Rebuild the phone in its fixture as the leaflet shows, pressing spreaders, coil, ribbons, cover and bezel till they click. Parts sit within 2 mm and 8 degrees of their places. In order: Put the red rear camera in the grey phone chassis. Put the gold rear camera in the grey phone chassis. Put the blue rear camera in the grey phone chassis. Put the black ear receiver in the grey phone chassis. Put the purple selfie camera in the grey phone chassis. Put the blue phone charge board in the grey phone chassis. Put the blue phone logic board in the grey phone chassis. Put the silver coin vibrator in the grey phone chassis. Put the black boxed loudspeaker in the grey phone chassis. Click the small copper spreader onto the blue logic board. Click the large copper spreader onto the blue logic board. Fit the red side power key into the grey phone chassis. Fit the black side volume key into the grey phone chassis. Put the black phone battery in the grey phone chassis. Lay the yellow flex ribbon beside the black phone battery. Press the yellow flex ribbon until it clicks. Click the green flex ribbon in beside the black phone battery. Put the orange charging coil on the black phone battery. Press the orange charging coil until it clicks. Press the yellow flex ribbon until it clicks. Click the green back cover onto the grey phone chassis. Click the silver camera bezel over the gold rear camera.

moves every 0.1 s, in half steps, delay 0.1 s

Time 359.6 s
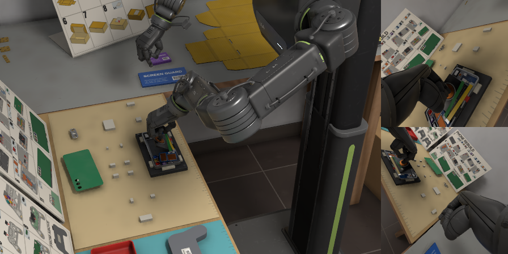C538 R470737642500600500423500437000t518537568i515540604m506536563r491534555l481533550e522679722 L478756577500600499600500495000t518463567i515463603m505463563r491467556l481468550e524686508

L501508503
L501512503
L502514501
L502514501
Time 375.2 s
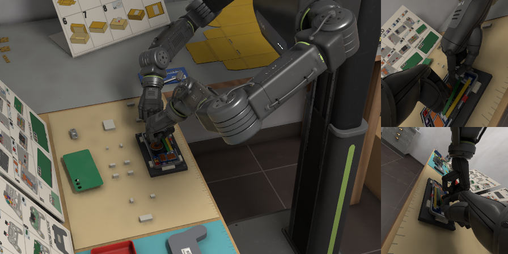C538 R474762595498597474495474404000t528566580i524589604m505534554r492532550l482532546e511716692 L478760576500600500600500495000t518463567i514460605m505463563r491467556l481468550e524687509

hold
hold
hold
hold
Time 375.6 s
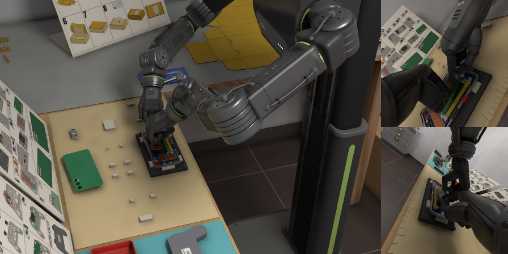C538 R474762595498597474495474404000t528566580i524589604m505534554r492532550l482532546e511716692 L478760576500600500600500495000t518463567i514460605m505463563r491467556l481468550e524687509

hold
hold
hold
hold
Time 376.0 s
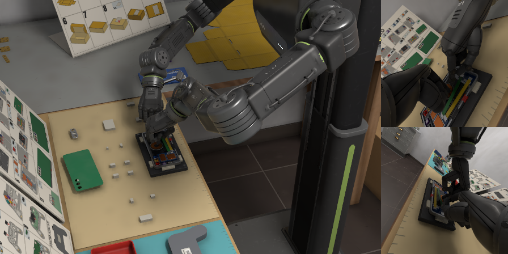C538 R474762595498597474495474404000t528566580i524589604m505534554r492532550l482532546e511716692 L478760576500600500600500495000t518463567i514460605m505463563r491467556l481468550e524687509

hold
hold
hold
hold
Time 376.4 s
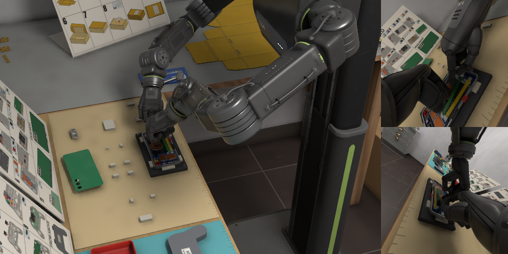C538 R474762595498597474495474404000t528566580i524589604m505534554r492532550l482532546e511716692 L478760576500600500600500495000t518463567i514460605m505463563r491467556l481468550e524687509

hold
hold
hold
hold
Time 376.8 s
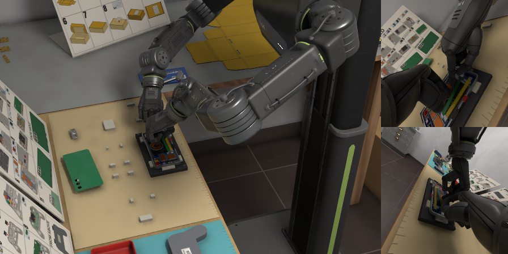C538 R474762595498597474495474404000t528566580i524589604m505534554r492532550l482532546e511716692 L478760576500600500600500495000t518463567i514460605m505463563r491467556l481468550e524687509

hold
hold
hold
hold
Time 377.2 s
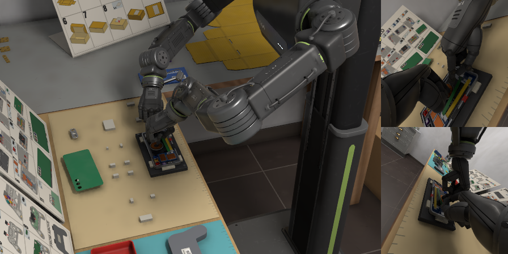C538 R474762595498597474495474404000t528566580i524589604m505534554r492532550l482532546e511716692 L478760576500600500600500495000t518463567i514460605m505463563r491467556l481468550e524687509

hold
hold
hold
hold
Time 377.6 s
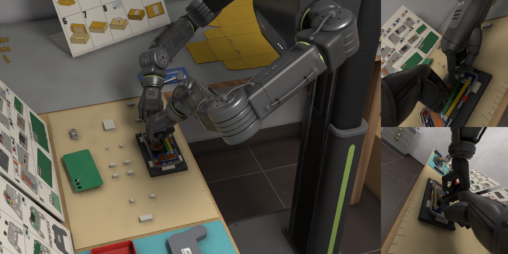C538 R474762595498597474495474404000t528566580i524589604m505534554r492532550l482532546e511716692 L478760576500600500600500495000t518463567i514460605m505463563r491467556l481468550e524687509

hold
hold
hold
hold
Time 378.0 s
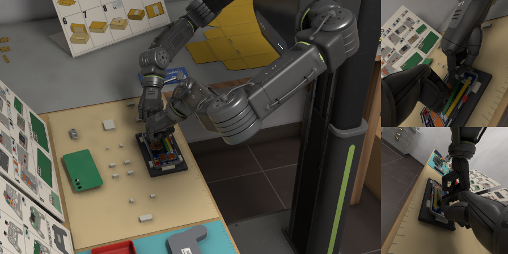C538 R474762595498597474495474404000t528566580i524589604m505534554r492532550l482532546e511716692 L478760576500600500600500495000t518463567i514460605m505463563r491467556l481468550e524687509

hold
Li500497501
hold
hold
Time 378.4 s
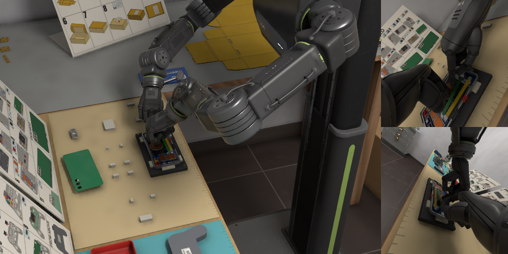C538 R474762595498597474495474404000t528566580i524589604m505534554r492532550l482532546e511716692 L478760576500600500600500495000t518463567i515460605m505463563r491467556l481468550e524687509

Li499497501
hold
hold
hold
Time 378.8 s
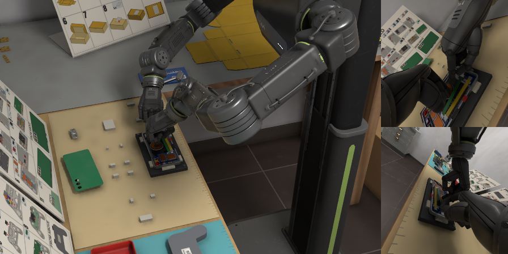C538 R474762595498597474495474404000t528566580i524589604m505534554r492532550l482532546e511716692 L478760576500600500600500495000t518463567i514460605m505463563r491467556l481468550e524687509

hold
hold
hold
Li499498501
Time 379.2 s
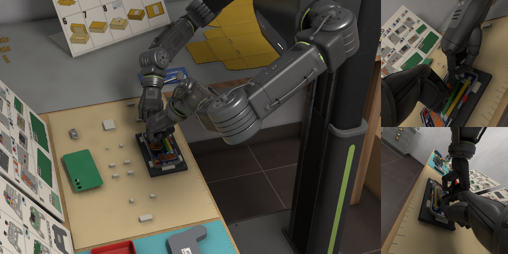C538 R474762595498597474495474404000t528566580i524589604m505534554r492532550l482532546e511716692 L478760576500600500600500495000t518463567i514460605m505463563r491467556l481468550e524687509

hold
hold
Li500499500
R499500497 Li499498501
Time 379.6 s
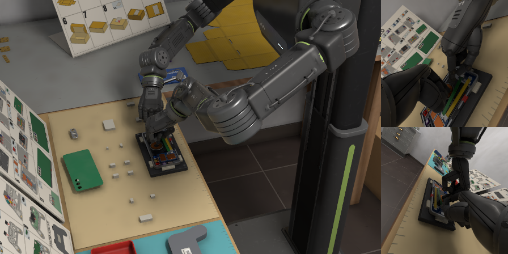C538 R474762595498597474495474404000t528566580i524589604m505534554r492532550l482532546e511716692 L478760576500600500600500495000t518463567i514460605m505463563r491467556l481468550e524687509

R493504496 Li499497501
R489506495 Li499496501
R489508496 Li500498501
R492510498
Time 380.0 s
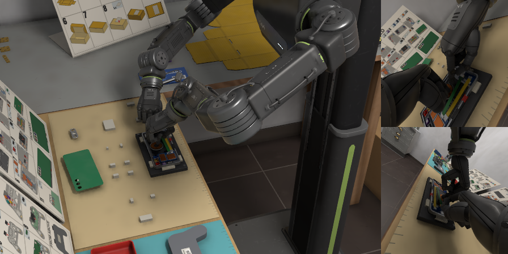C538 R473763594498597474495474404000t528566580i524589604m505534554r492532550l482532546e510716690 L478760576500600500600500495000t518463567i514459605m505463563r491467556l481468550e524687509

R498510499 Li499497501
R500508500 Li500499500
R502506501 L501502496
Ri501503498 L500502492i499500500
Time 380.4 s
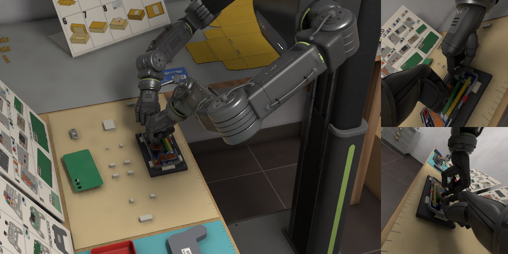C538 R472764594498597474495474404000t528566580i524590604m505534554r492532550l482532546e510716690 L478760576500600500600500495000t518463567i514459605m505463563r491467556l481468550e524687509

Ri501503498 L499504489i499500500
Ri501503497 L499504489
L499502489i500499500
Ri500501497 L498502493i499500500
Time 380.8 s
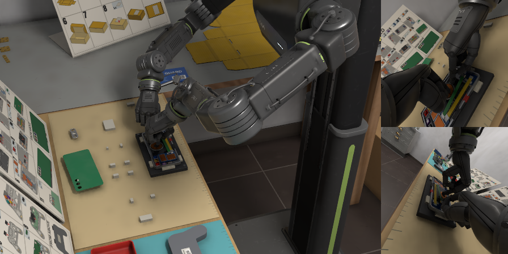C538 R472765594498597474495474404000t528566580i524592603m505534554r492532550l482532546e510717690 L477761575500600500600500495000t518463567i515461604m505463563r491467556l481468550e524687508

Ri500500499 Li500499500
Ri500500501
hold
L503500499i499496501
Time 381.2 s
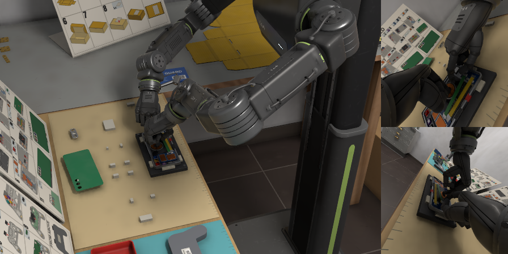C538 R472765594498597474495474404000t528566580i525593601m505534554r492532550l482532546e510717690 L477761575500600500600500495000t518463567i515462603m505463563r491467556l481468550e524687508

Li499497501
hold
Li500500501
hold
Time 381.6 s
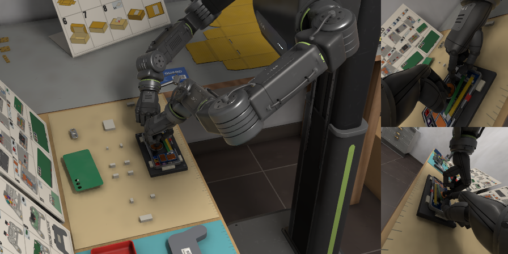C538 R472765594498597474495474404000t528566580i524593602m505534554r492532550l482532546e510717690 L477761575500600500600500495000t518463567i515462604m505463563r491467556l481468550e524687508

R503500499 Li500502499
R503504499 Li500501499
L503498499
L503496499i500501500
